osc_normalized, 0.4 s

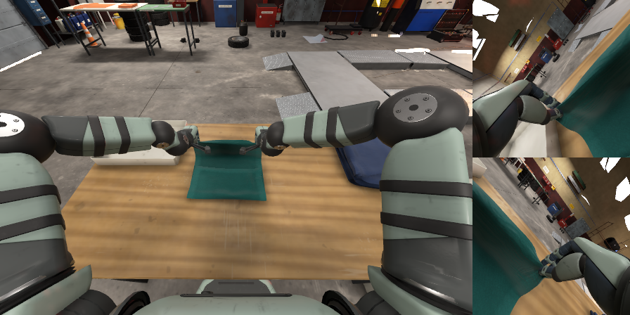R 611 -91 903, 32 1 -95, 95 0 32, 1, tips 14 29 106, 19 43 106, 2 42 106, -11 38 103. L 618 163 903, 33 0 -94, -94 -1 -33, 0, tips 13 -30 105, 18 -43 106, 7 -43 107, -10 -38 102. Base. Head 0 50. Camera 132 0 1378, 64 0 -77, 0 -100 0

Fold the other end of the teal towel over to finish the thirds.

[0.014, 0.000, -0.009, 0.000, 0.000, 0.000, 1.00, 0.000, 0.000, 0.000, 0.000, 0.000, 0.000, 0.000, 0.000, 0.000, 0.000, 0.000, 0.000, 0.014, -0.002, -0.008, 0.000, 0.000, 0.000, 1.00, 0.000, 0.000, 0.000, 0.000, 0.000, 0.000, 0.000, 0.000, 0.000, 0.000, 0.000, 0.000, -0.125, 0.000, 0.000, 0.000, 0.000]
